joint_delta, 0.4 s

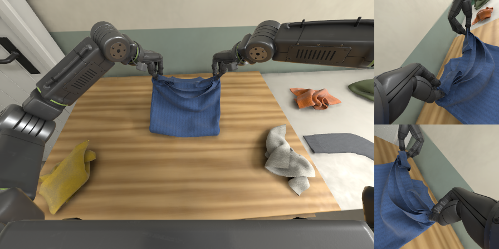R joints 116 42 -119 102 83 -35 33, 585 -110 307, 12 7 -99, 82 56 14, 0, tips 13 30 105, 18 42 105, 7 43 106, -11 39 103, -23 40 92. L joints 67 39 -54 102 62 -70 17, 585 105 307, 12 -8 -99, -80 58 -14, 1, tips 13 -28 105, 19 -42 105, 4 -42 105, -11 -38 102, -23 -40 92. Torso joints 660. Base. Head 0 54. Camera 125 0 639, 58 0 -82, 0 -100 0

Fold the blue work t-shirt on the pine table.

R500500500499500500500501t504537479i498480490m497491494r500501499l500500500 L500500500500500500500499t501487496i499507497m500503498r500499500l500499500 B500500500 E501500
